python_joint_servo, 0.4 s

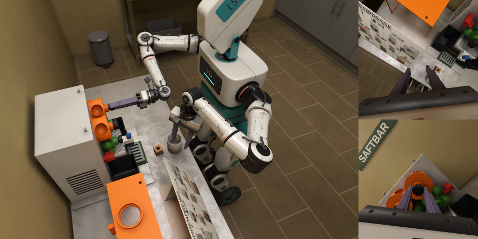R joints 97 24 -117 117 -4 -95 -10, 605 -87 363, 100 -4 1, -2 -56 -82, 35. L joints 104 54 -82 127 97 -97 -67, 386 201 320, 19 0 -98, 62 -77 12, 52. Torso joints 360. Base. Camera 641 778 1190, -27 -60 -75, -92 40 0
right.servo_j([1.687, 0.414, -2.046, 2.036, -0.067, -1.653, -0.169])
right.gripper.move(0.035)
left.servo_j([1.813, 0.943, -1.429, 2.215, 1.702, -1.698, -1.172])
left.gripper.move(0.052)
torso.move(0.360)
base.move(0.000, 0.000, 0.000)

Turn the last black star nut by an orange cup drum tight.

right.servo_j([1.477, 0.487, -1.823, 2.039, -0.202, -1.631, 0.428])
right.gripper.move(0.028)
left.servo_j([1.814, 0.940, -1.428, 2.214, 1.703, -1.700, -1.171])
